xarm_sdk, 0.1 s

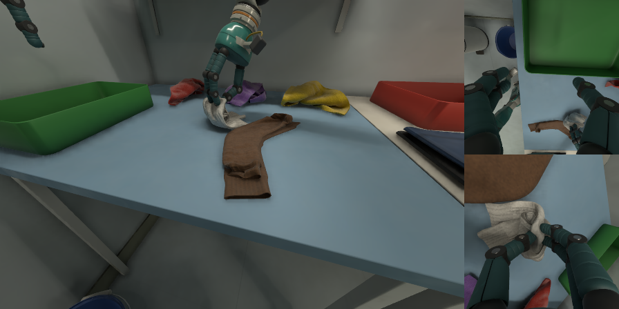R 549 -126 71, -13 45 -88, -24 85 47, 4, tips 0 -16 145, 12 4 147, -12 6 148. L 583 221 186, 1 0 -100, 82 -57 1, 100, tips 0 59 146, 12 -58 147, -12 -58 147. Base. Head -20 35. Camera 182 -30 176, 77 -28 -58, -34 -94 0
right.set_servo_cartesian([548.8, -126.3, 71.2, 152.0, 0.1, -164.2])
right.set_gripper_position(26)
right.move_thumb(0.0, -15.7, 145.3)
right.move_index(11.5, 4.4, 147.3)
right.move_middle(-11.5, 6.1, 147.7)
left.set_servo_cartesian([583.0, 220.7, 185.8, 179.6, -0.1, 55.5])
left.set_gripper_position(672)
left.move_thumb(0.0, 58.8, 145.6)
left.move_index(11.5, -57.9, 146.6)
left.move_middle(-11.5, -58.1, 146.8)
base.move(0.0, 0.0, 0.0)
head.move(-20.0, 35.5)

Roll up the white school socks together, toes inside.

right.set_servo_cartesian([551.7, -137.1, 70.8, 145.9, 0.1, -164.2])
right.set_gripper_position(0)
right.move_thumb(0.0, -8.3, 142.7)
right.move_index(11.5, -1.9, 144.8)
right.move_middle(-11.5, -1.3, 144.4)
left.set_servo_cartesian([583.2, 220.5, 185.7, 179.7, -0.1, 55.5])
left.set_gripper_position(673)
left.move_thumb(0.0, 59.0, 145.6)
left.move_index(11.5, -57.7, 147.0)
left.move_middle(-11.5, -58.5, 146.8)
base.move(0.2, 0.0, 0.0)
